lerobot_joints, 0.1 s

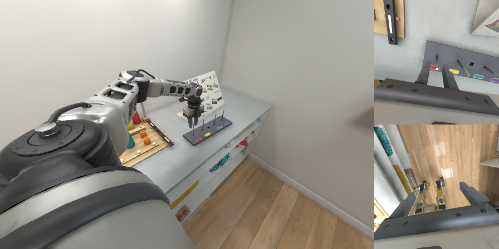R joints 125 42 -98 108 -60 97 -114, 374 -152 392, 0 0 -100, 0 -100 0, 110. L joints 86 59 -106 62 97 -72 90, 494 477 107, 0 1 -100, 100 -5 0, 30. Torso joints 447. Base. Head 49 38. Camera 96 65 553, 51 60 -62, 76 -65 0
{"right_j1.pos": 125.3, "right_j2.pos": 41.7, "right_j3.pos": -97.7, "right_j4.pos": 107.9, "right_j5.pos": -60.1, "right_j6.pos": 97.2, "right_j7.pos": -113.7, "right_grip.pos": 100, "left_j1.pos": 86.0, "left_j2.pos": 59.0, "left_j3.pos": -106.2, "left_j4.pos": 62.5, "left_j5.pos": 96.9, "left_j6.pos": -71.9, "left_j7.pos": 89.7, "left_grip.pos": 27, "t1.pos": 447.0, "forward.pos": 0.0, "left.pos": 0.0, "turn_left.pos": 0.0, "pan.pos": 49.5, "tilt.pos": 38.0}

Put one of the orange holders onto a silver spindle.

{"right_j1.pos": 125.3, "right_j2.pos": 41.7, "right_j3.pos": -97.7, "right_j4.pos": 107.9, "right_j5.pos": -60.1, "right_j6.pos": 97.2, "right_j7.pos": -113.7, "right_grip.pos": 100, "left_j1.pos": 90.1, "left_j2.pos": 63.2, "left_j3.pos": -105.8, "left_j4.pos": 67.8, "left_j5.pos": 94.2, "left_j6.pos": -75.9, "left_j7.pos": 92.7, "left_grip.pos": 27, "t1.pos": 446.9, "forward.pos": 0.1, "left.pos": 0.0, "turn_left.pos": 0.0, "pan.pos": 49.4, "tilt.pos": 38.0}
